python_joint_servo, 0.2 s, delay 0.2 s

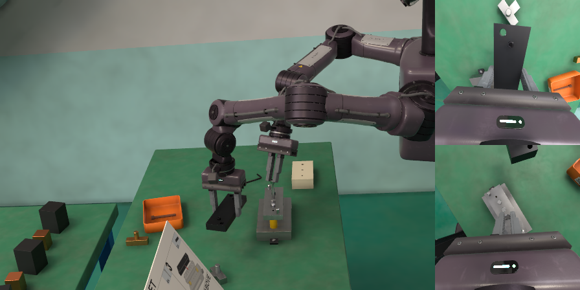R joints 97 17 -102 93 -51 6 -90, 497 100 145, 10 46 -88, 98 -20 0, 12. L joints 114 39 -129 80 -70 22 38, 568 301 140, 0 0 -100, 100 0 0, 56. Torso joints 767. Base. Camera -62 1782 1053, 36 -84 -41, -93 -35 -9
right.servo_j([1.691, 0.299, -1.784, 1.623, -0.897, 0.108, -1.565])
right.gripper.move(0.012)
left.servo_j([1.990, 0.677, -2.253, 1.392, -1.215, 0.383, 0.670])
left.gripper.move(0.056)
torso.move(0.767)
base.move(0.000, 0.000, 0.000)

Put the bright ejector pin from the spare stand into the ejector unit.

right.servo_j([1.640, 0.293, -1.817, 1.609, -0.853, 0.066, -1.595])
right.gripper.move(0.000)
left.servo_j([1.998, 0.678, -2.251, 1.396, -1.222, 0.385, 0.671])
left.gripper.move(0.046)
